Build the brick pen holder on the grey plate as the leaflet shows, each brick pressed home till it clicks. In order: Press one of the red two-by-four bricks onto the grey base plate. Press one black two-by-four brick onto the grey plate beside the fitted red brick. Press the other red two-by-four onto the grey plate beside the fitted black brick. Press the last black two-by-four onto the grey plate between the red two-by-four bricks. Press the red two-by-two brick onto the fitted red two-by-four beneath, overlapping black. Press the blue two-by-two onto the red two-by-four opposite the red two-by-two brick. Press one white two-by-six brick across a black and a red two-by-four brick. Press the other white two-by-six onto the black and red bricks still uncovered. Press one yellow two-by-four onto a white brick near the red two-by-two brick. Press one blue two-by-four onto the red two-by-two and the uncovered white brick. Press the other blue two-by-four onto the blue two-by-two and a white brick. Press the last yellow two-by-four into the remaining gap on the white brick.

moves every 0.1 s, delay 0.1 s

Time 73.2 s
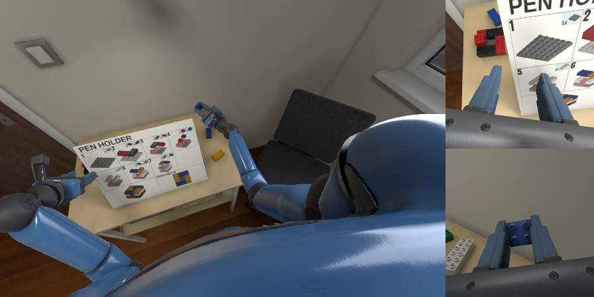C556 R470648413432498573569465563030e537646295 L383631309481572567598519508048e434650236

R510486506501516508500
R511486505502518506500
R513485505502518504500
R516484504502518504500
R519482502503518505500
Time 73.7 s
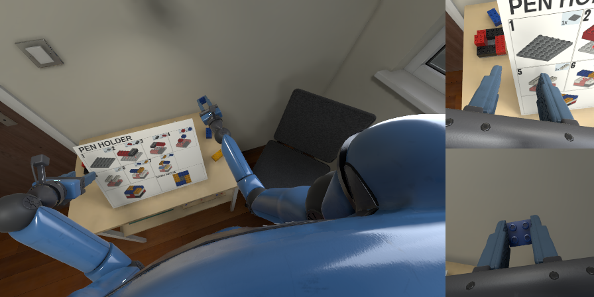C556 R477640417459488590589473537030e535647291 L383631309481572567598519508048e434650237

R522480501503518506500
R524480501502517507500
R525484500500516510500
R526487500498514512500
R526489500497514513500
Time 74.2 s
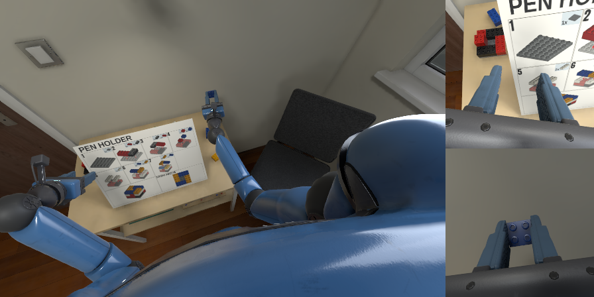C556 R489631417491483598599486506030e533647290 L383631309481572567598519508048e434650237

R527491499497514513500
R528492498497513513500
R529492498497513513500
R529492498496513512500
R529493497496513513500
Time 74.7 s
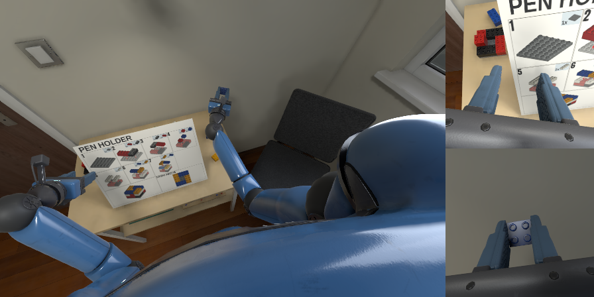C556 R505626416519490598598511482030e532647291 L383631309481572567598519508048e434650237

R529493496496513513500
R527494496496512512500
R517497498497508508500
hold
R500499500
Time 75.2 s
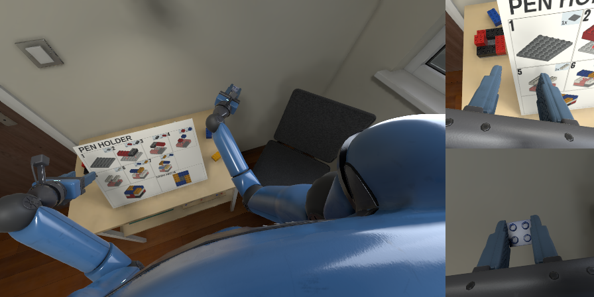C556 R517624415538502592589527462030e531646294 L383631309481572567598519508048e434650237

hold
hold
hold
R512496498498505506500
R524493496496510511500
R528492496495512514500
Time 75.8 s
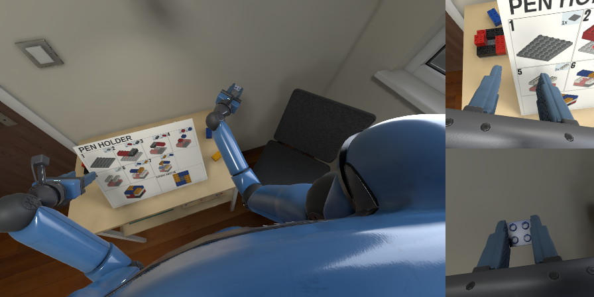C556 R520622414543507590585531458030e531646294 L383631309481572567598519508048e434650236

R528492496495512514500
R527490496495511514500
R526489496495511515500
R523489497495511515500
R520489497494510515500
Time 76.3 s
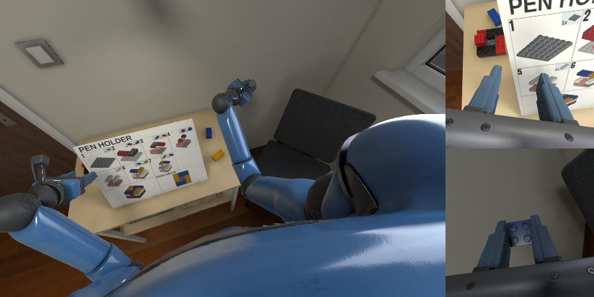C556 R535617412556528578563547438030e530642302 L383631309481572567598519508048e434650236

R517489497493509515500
R514489497493508515500
R511488497492507516500
R508488497492506515500
R505489497493504512500
